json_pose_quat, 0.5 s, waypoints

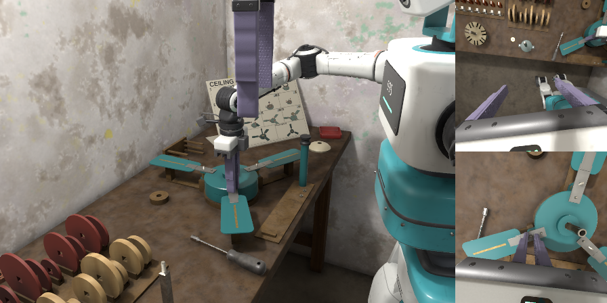R 497 -180 91, 0 0 -100, -20 -98 0, 16. L 363 252 493, 0 0 -100, 0 -100 0, 128. Base. Camera 289 736 626, 21 -89 -41, -97 -22 -3
{"right": {"position": [0.497, -0.180, 0.091], "rotation": [0.001, -0.995, 0.100, 0.000], "gripper": 0.016}, "left": {"position": [0.363, 0.252, 0.493], "rotation": [0.000, -1.000, 0.000, 0.000], "gripper": 0.128}, "base": [0.000, 0.000, 0.000]}

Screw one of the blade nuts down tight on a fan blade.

{"right": {"rotation": [0.001, -0.998, -0.061, 0.000], "gripper": 0.000}, "left": {"position": [0.362, 0.252, 0.493]}}
